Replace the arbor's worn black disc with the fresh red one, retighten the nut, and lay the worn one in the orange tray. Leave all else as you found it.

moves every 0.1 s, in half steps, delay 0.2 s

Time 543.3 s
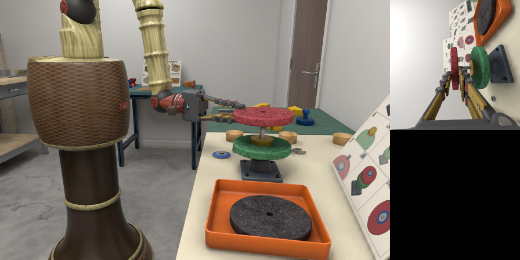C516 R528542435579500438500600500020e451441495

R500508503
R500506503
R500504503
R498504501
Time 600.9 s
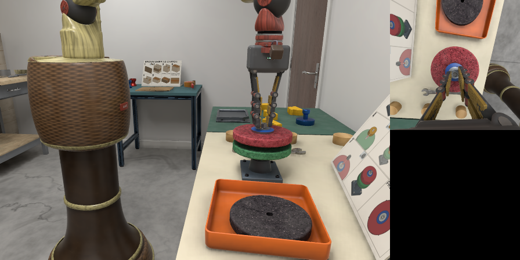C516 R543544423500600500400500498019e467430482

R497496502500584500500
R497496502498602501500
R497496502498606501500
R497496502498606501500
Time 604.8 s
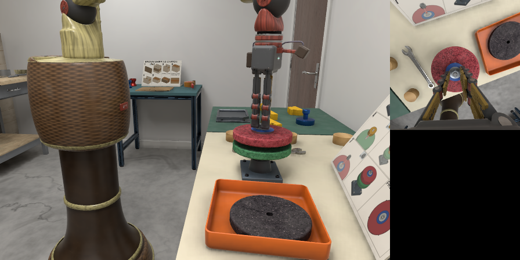C516 R543544423500600501451501413029e467430481

R498496504499404498500
R498494504500394500500
R498496504500394500500
R498496504502394499500
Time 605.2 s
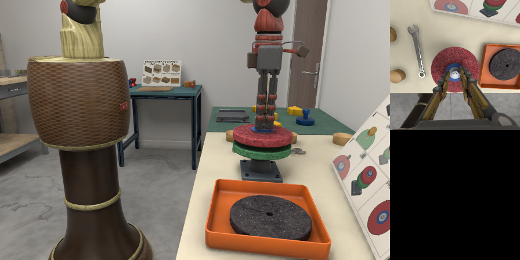C516 R543544423500600500503500400029e467430482

R498496504502394499500
R498496504500396497500
R498496504499396498500
R495494504500394500500
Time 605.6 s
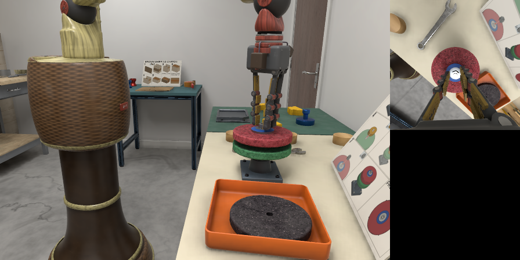C516 R543544423500600501580500440029e467430482

R496496505500394500500
R497496502502394499500
R495496504502394499500
R495496504500394500500
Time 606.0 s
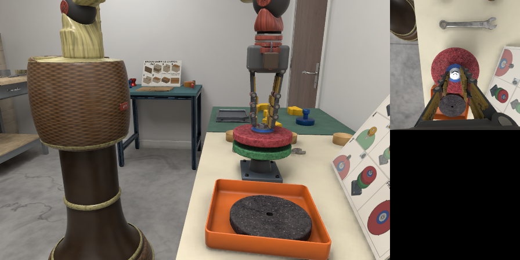C516 R543544423500600500599500517029e467430482

R497496502499394498500
R497496502500396497500
R494496502500396500500
R496494501500394500500
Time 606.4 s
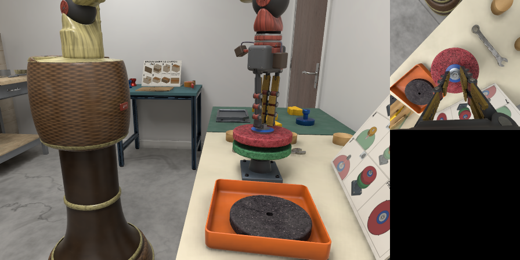C516 R543544423500600500564500577029e467429482

R498494501500394500500
R498496501500394500500
R498498501500394497500
R498496501500394497500
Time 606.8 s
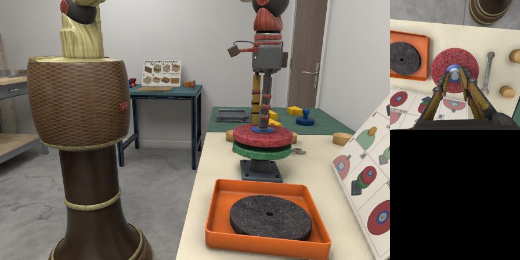C516 R542544423500600500489500599029e467429482

R497494500500394500500
R500494500500396500500
R501496502500396497500
R501496502500394497500
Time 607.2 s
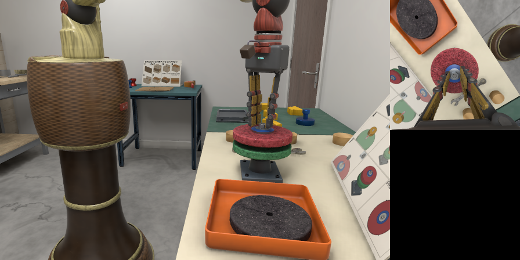C516 R543544422500600501415499553029e467430481

R498494501499418498500
R500494503500462500500
R500496503500490500500
hold
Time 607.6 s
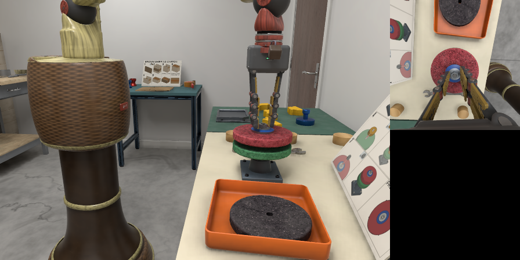C516 R543544422500600501400500499029e467430481

R497496502
R495494504500502500472
hold
R498496504
